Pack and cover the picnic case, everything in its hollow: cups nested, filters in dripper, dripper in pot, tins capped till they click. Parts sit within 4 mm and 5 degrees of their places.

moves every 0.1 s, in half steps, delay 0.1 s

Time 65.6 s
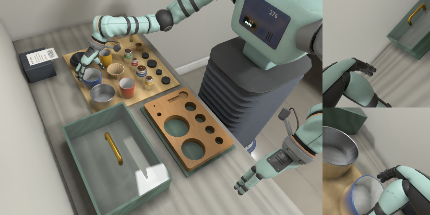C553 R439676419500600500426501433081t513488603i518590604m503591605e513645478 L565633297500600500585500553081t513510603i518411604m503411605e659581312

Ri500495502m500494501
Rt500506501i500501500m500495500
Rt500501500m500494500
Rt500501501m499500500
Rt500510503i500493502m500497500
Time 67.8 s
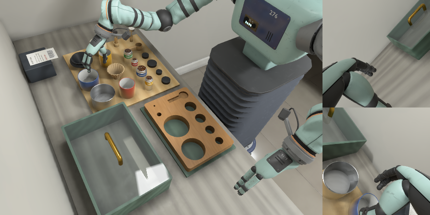C553 R449655411500600500427500431055t513507604i518582605m504567605e511643475 L565633297500600500585500553081t513510603i518411604m503411605e659581312

Rt500506500i500495500m500495500
Rt500504500i500496500m500495500
Rt500503500i500496500m500495500
Rt500503500i500495500m500495500
Rt500503500i500495500m500495500
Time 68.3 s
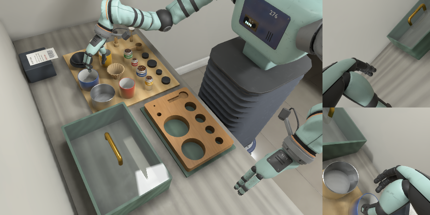C553 R449655411500600500427500431041t513514604i518575605m504560605e511643475 L565633296500600500585500553081t513510603i518411604m503411605e659581312

Rt500503500i500495500m500495500
Rt500503500i500495500m500495500
Rt500504500i500495500m500495500
Rt500504500i500495500m500495500
Rt500504500i500495500m500495500
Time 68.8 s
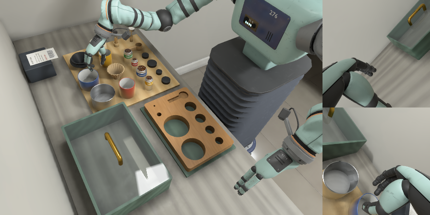C553 R449655411500600500427500431029t513519604i518567605m504552605e511643475 L565633297500600500585500553081t513510603i518411604m503411605e659581312

Rt500504500i500495500m500495500
Rt500504500i500495500m500495500
Rt500504500i500495500m500495500
Rt500504500i500495500m499495500
Rt500504500i500495500
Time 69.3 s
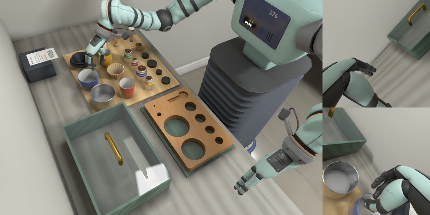C553 R449655411500600500427500431016t513524605i518560605m504545605e511643475 L565633297500600500585500553081t513510603i518411604m503411605e659581312

Rt500505500i500495500m500498500
Rt499505500i500495500
Rt499505500i500494500
Rt500505500i500494500
R495500505t500496500i500500499m500511500
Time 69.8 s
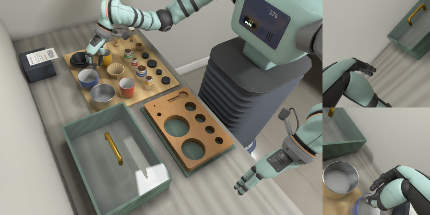C553 R449655411500600500427500431004t512531605i518552606m504542605e511643475 L565633297500600500585500553081t513510603i518411604m503411605e659581312

R479512513500502500500t500489500i500508500m500515500
R462526519t500483500i500514500m500518500
R449542524498502500500t500481500i500517500m500517500
R449548524498504500500t500481500i500518500m500517500
R466546518t500481500i500518500m500519500
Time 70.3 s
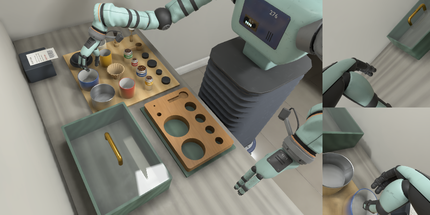C553 R439663415501600500426501432038t513514605i518565605m504563606e509640475 L565633297500600500585500553081t513510603i518411604m503411605e659581312

R485536512t500482500i500518500m500521500
R497516506t500481497i500517497m500521498
Rt500485496i500514496m500516497
Rt500490496
hold
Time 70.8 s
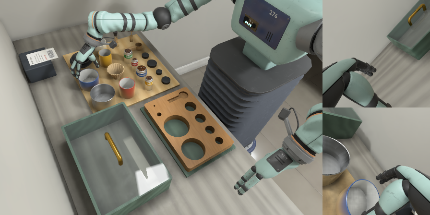C553 R436670417501600500426500433081t513488602i518590604m503592604e510641476 L565633297500600500585500553081t513510603i518411604m503411605e659581312

Rm500502499
R500504502i500503498
R500520502500500502500
R500532500t500504502i500493502m500495502
R500532502t500505503m500495503
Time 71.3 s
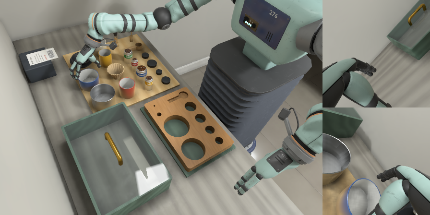C553 R436673417500600500426500433081t512485601i518591603m503595603e511642476 L565633297500600500585500553081t513510603i518411604m503411605e659581312

R502522502i500494501m500495502
Rt500505502i500503499m500495501
Rt501501500m500495500
Rm500494500
Rm500494500
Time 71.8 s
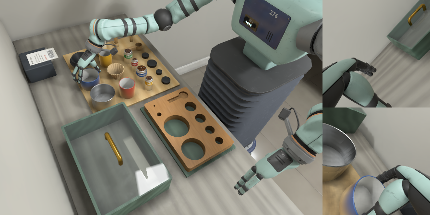C553 R436677417500600500426500433081t513487602i518586605m504586605e511642476 L565633297500600500585500553081t513510603i518411604m503411605e659581312

Rm500494500
Rm500494500
Rm500495500
Rt500509502i500496501m500498500
Rt499520504i500489502m500495500
R500498502t500530504i500483503m500490500
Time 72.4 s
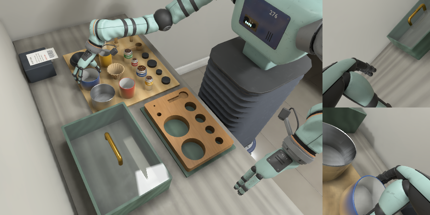C553 R436677417500600500426500433081t514489602i518585606m503581605e511642476 L565633297500600500585500553081t513510603i518411604m503411605e659581312

Rm500489500
Rt501533504i499480501m500485499
R502492502
R502468502i499483500
R504442500
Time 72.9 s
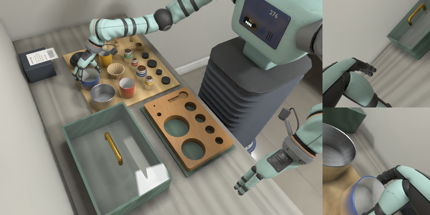C553 R436676417500600500426500433078t513489603i517579606m503580605e511642476 L565634296500600500585500553081t513510603i518411604m503411605e659581312

R511424495
R526422485
R545430470500498500500
R563442456500494500500
R576456446500490500500
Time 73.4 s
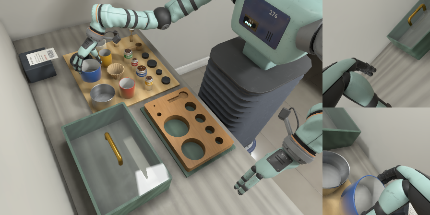C553 R443658411499600500426499432079t513490603i518581606m503580605e510641473 L565633297500600500585500553081t513510603i518411604m503411605e659581312

R584468441500488498500
R587478439500488498500
R589488439500488498500
R589494439500488498500
R587498439500488500500
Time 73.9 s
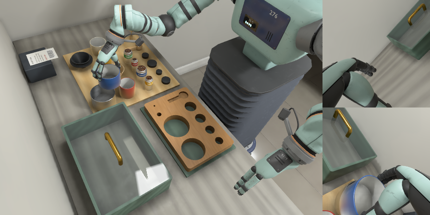C553 R466652394499600500434499425079t513490603i518581606m503580605e516645465 L565633296500600500585500553081t513510603i518411604m503411605e659581312

R587502439500488500500
R587502439500488498500
R587502439500488498500t499532504m501484499e511498472
R587502439500488500500e494486483
R587502441500488500500e491482479
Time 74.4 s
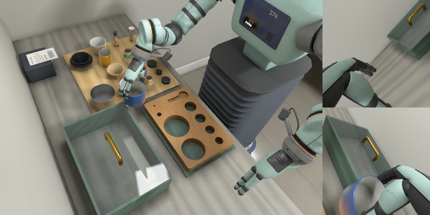C553 R491653376499600500443500418079t513489603i518581606m503580605e520646456 L565633296500600500585500553081t513510603i518411604m503411605e659581312

R587504441498488498500e495478472
R587504439498488498500e492472469
R587506439500488498500t502517497i500490498m500494499e486460465
R585508441500488498500t500479497i501501499m500500501e483452460
R558506461498492498500t500478497i501490499m500497501e488466471
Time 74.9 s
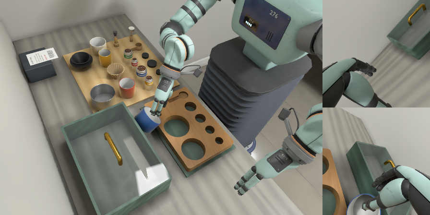C553 R515655359499600501452500412027t513523606i517562606m504564604e518637447 L565633296500600500585500553081t513510603i518411604m503411605e659581312

Rt499485498i501494500m500497501
Rt500495498m500495500
Rt500503500i500494500m500495500
R502496502500500500500t500506500i500494500m500495500
R502498502i500494500m500495500
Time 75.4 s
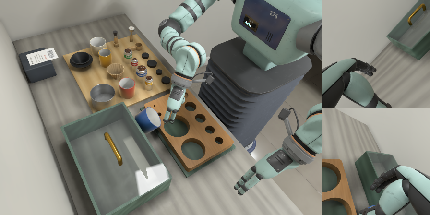C553 R520656355499600500454499411039t513505605i518554606m504559605e517636446 L565633297500600500585500553081t513510603i518411604m503411605e659581312

Rt500505500i500494500m500495500
Rt500506500i500494500m500495500
Rt500507500i500494500m500495500
Rt500507500i500494499m500495500
Rt500507500m500495500
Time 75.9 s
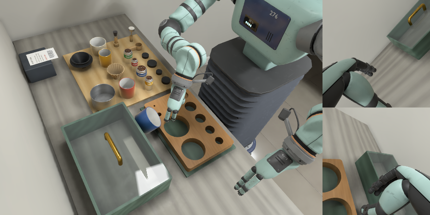C553 R520656355499600500454500411022t513514605i518545606m504551605e517636446 L565633296500600500585500553081t513510603i518411604m503411605e659581312

Rt500507500m500495500
Rt500507500m500495500
Rt500507500m500495500
Rt500507500m500495500
Rt500507500
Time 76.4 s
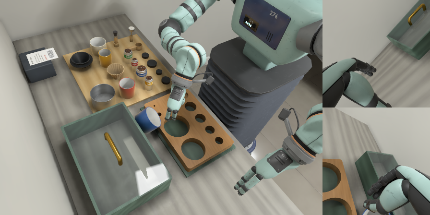C553 R520656355499600500454500411007t513524605i518542605m504544605e517636446 L565633296500600500585500553081t513510603i518411604m503411605e659581312

Ri500501501m500501500
R500496504498502502500t500498500i500512501m500512500
R497496504497506504500t500492500i499514500
R493496507495508509500i499513500m500513500
R493496509495510511500
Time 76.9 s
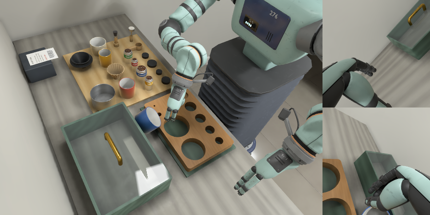C553 R519656355497600498452497412015t513524605i518552606m504552605e517636446 L565633296500600500585500553081t513510603i518411604m503411605e659581312

R491498511493512511500i500504500
R489498511492516513500
R487496512490518515500
R485496512490520517500
R486500514490522519500
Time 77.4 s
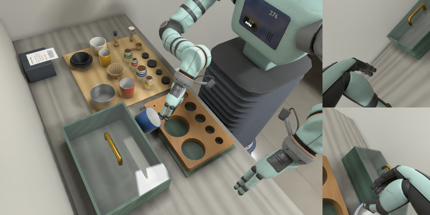C553 R516656358483598492441484421025t513521605i517558606m504558605e519640449 L565633296500600500585500553081t513510603i518411604m503411605e659581312

R484500514489522522500
R482498514487524522500
R482498514487524522500
R483498512488522520500
R485500512490520517500
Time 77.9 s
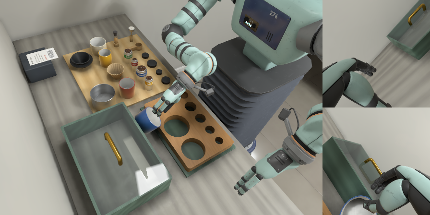C553 R510656361462592487430463439025t513521605i518558606m504558605e522645450 L565633296500600500585500553081t513510603i518411604m503411605e659581312

R487500512492518517500e506504497
R489498509492516515500
R489500507492514513500
R491502507493512511500
R491502507495512511500
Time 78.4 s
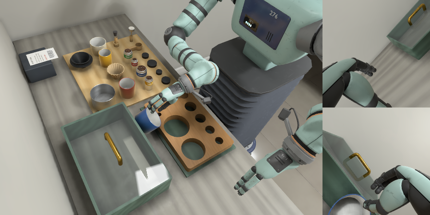C553 R506657362448584487428448454025t513521605i518558606m504558605e524646450 L565633296500600500585500553081t513510603i518411604m503411605e659581312

R493504507495512511500
R495506505493510511500
R494506503493510509500
R496504502495510507500
R498504502497508506500
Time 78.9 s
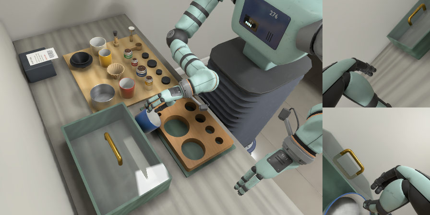C553 R503659363439578489429439464025t513521605i518558606m504558605e527648449 L565633296500600500585500553081t513510603i518411604m503411605e659581312

R500502502497504506500
hold
R500496504500500500500
hold
R500498502
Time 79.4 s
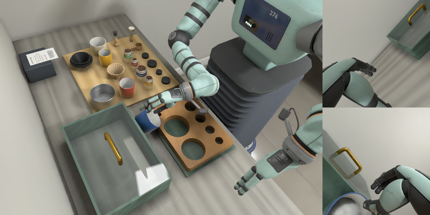C553 R503659363436576489430437467025t513521605i518558606m504558605e528649448 L565633296500600500585500553081t513510603i518411604m503411605e659581312

R490508501
R478520499500502500500
R471524497
R475522497
R484512500
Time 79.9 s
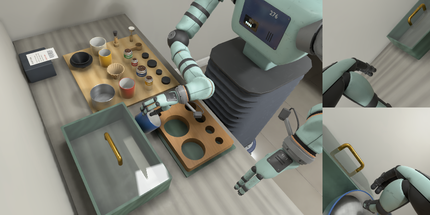C553 R498664362436576490430437468025t513521605i518558606m504558605e527647448 L565633296500600500585500553081t513510603i518411604m503411605e659581312

R494502503
Re492492499
Rt500503500i500498500m500499500
Rt500507500i500494500m500495500
hold
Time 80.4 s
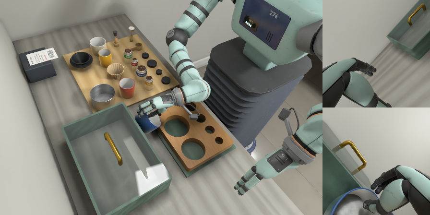C553 R497666362436576490430437468023t513522605i518557606m504558605e526646448 L565633296500600500585500553081t513510603i518411604m503411605e659581312

Rt500506500i500494500m500495500
Rt500506500i500494500m500494500
Rt500505500i500494500m500495500
Rt500506500i500493500m500494500
Rt500506500i500493500m500494500
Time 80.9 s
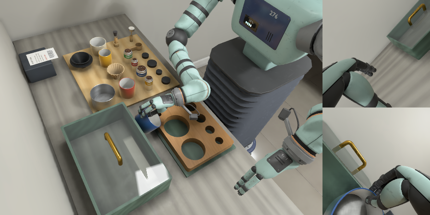C553 R497666362436576490430437468005t513531605i518548606m504549606e526646448 L565633296500600500585500553081t513510603i518411604m503411605e659581312

Rt500501499m500494499
Rt500508497i500493498m500498499
Rt502521491i499487494m500495497
Rt504532483i498481489m500492495
Rt505533481i497479488m500491494
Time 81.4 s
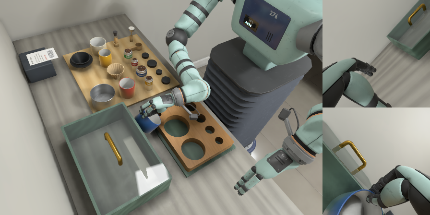C553 R497666362436576490430437468000t513534605i519543606m503545605e526646448 L565633296500600500585500553081t513510603i518411604m503411605e659581312

Ri497478488m501490494
R502490504i497478488
R505480505m502491495
R507468505502498498500
R510460503505494493500
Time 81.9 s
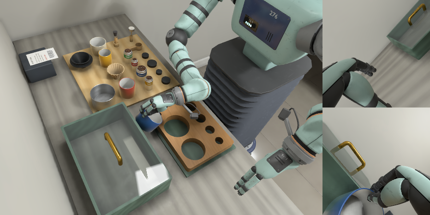C553 R497663362436577490429437467000t512535604i518543606m505544604e525646448 L565633296500600500585500553081t513510603i518411604m503411605e659581312

R520462496509492489500
R530468484512490484500
R537480473514486480500
R544492464515484476500e510482465
R548498462517482476500e513478458
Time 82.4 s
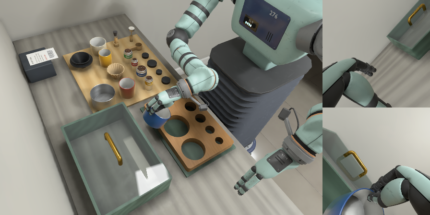C553 R505656358449586493425452454000t512535604i518543606m505545605e527643442 L565633296500600500585500553081t513510603i518411604m503411605e659581312

R547500460519482475500e519478457
R547498460517482474500e519472455
R549500460517482474500e509460457
R547500460517482476500e501446456
R547500460517482474500e498438454
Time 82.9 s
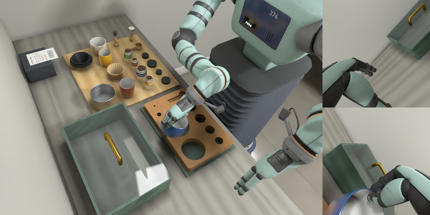C553 R519658346472596503427480435000t513535604i518543606m505545605e531634430 L565633296500600500585500553081t513510603i518411604m503411605e659581312

R547500460517482474500e502434453
R547500460517482474500t506531482i497477487e510432452
R544504464513486478500e519440457
R537512469506492487500e526456465
R526524481503496494500e523474477
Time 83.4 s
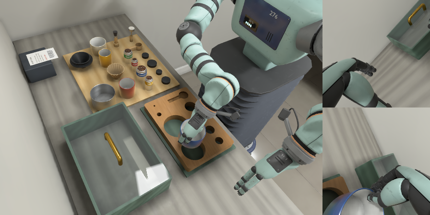C553 R533660335492598515436507423000t513535604i518543606m505545604e535618418 L565634296500600500585500553081t513510603i518411604m503411605e659581312

R513534492e514486486
R504526500e507494495
R500508502
hold
hold
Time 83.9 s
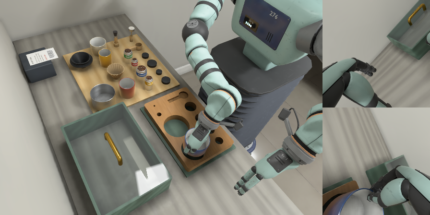C553 R535667332493598516437508423000t513535604i518544606m505545604e537617417 L565633296500600500585500553081t513510603i518411604m503411605e659581312

R500502504498500498500
R501508506496500499500t507531482e494500503
R501510506496500499500e492496503
R500510504496500499500e496498502
R500510504e500498500
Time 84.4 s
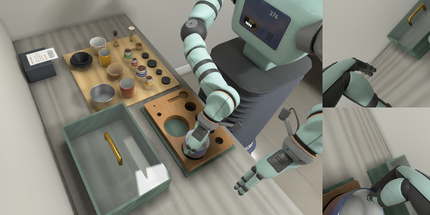C553 R536670332494599513437507423000t513535604i518544606m505545604e535617418 L565633296500600500585500553081t513510603i518411604m503411605e659581312

R500508504e502494498
R498504502e503492496
R498500500e505490495
R502510502494500503500e500494498
R505524507491500505500e494500503
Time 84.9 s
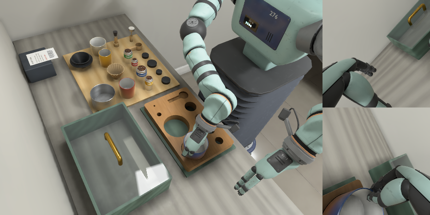C553 R535672332494599512437506422000t513535604i518544606m505545604e534615417 L565633296500600500585500553081t513510603i518411604m503411605e659581312

R503526510e500502502
R501520506e508500497
R500510504
hold
hold
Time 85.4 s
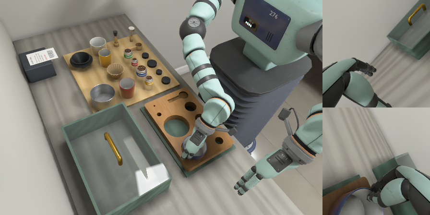C553 R536678333492599509437502422000t513535604i518544606m505544604e534615418 L565633297500600500585500553081t513510603i518411604m503411605e659581312

Rt505525488i498482491m499492496
Rt502509497i499494498m499498499
Rt500499500i500501500m500501500
Rt500499500
Rt500499500i500502500m501502500
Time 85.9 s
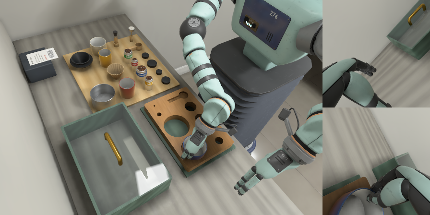C553 R536678333492599509437502422000t513533605i518545606m505546605e534615418 L565633296500600500585500553081t513510603i518411604m503411605e659581312

R500498504498500502500t500498500i500502500m501502500
Rt500494499i500507499m501506500
R500496504500500500500t500491499i500509499m499509500
Rt500493500m498506501
Ri500504500
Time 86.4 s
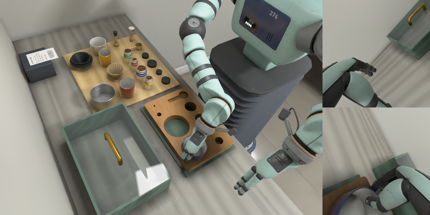C553 R535679333492599508437501422016t513525604i518554605m505554605e534615418 L565633296500600500585500553081t513510603i518411604m503411605e659581312

hold
hold
R502478502e498482496
R500460504t500498500i500502500m500503500e489464495
R492462515t500492500i500508500m500508500e476468505
R482468530t500487500i500513500m500514500
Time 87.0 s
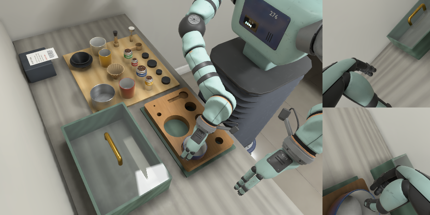C553 R535674333491599508437501422020t513523605i518556605m504556606e531610418 L565633296500600500585500553081t513510603i518411604m503411605e659581312

R464472555500502498500t500483500i500517500m500517500
R449478575500506498500t500482500i500518500m500518500
R440482586500508498500t500481500i500518500m500518500
R438484588500508498500t500482498i500517498m500517499e430484571
R438488588500508498500e439484576
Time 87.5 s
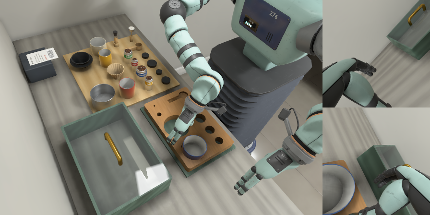C553 R523668350493599507434501425072t513498605i518582606m504581606e510605435 L565633297500600500585500553081t513510603i518411604m503411605e659581312

R438490588500508498500e445488579
R438492590500508498500e452488582
R438496590500510498500e458490586
R436494590500510500500e466490587
R438494590500508500500e472490588
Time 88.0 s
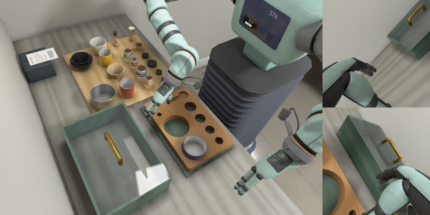C553 R506666374495600506428500430081t513489603i518590604m504590605e497602459 L565633296500600500585500553081t513510603i518411604m503411605e659581312

R438494590500508498500e479488591
R438494588498510498500e485488591
R438494588498510498500e491486590
R438496588500508498500e497484587
R438494588500508498500
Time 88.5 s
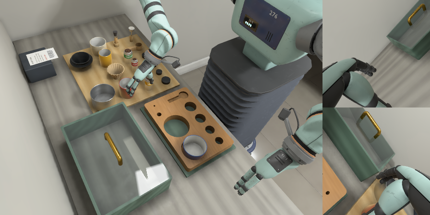C553 R488665399496600504423499437081t513489603i518590604m504590605e494598485 L565633296500600500585500553081t513510603i518411604m503411605e659581312

R438494588500510498500
R438494590498510498500
R438494588498508500500
R440494588498508500500
R440494588498508498500e521476556
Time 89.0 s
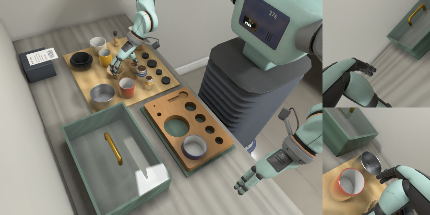C553 R471664423498600502418499443081t513489603i518590604m504590605e498593507 L565633297500600500585500553081t513510603i518411604m503411605e659581312

R438494588500508498500
R440494586500510498500
R440494586498510500500
R440496588498508500500
R440500588498508498500
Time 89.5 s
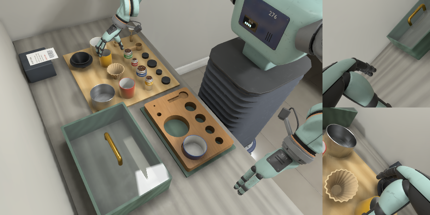C553 R453663447499600501413500450081t513489603i518590604m504590605e505588520 L565633297500600500585500553081t513510603i518411604m503411605e659581312

R440502588498508498500
R442506584498506500500
R447512575
R462514555
R478516535e495504493
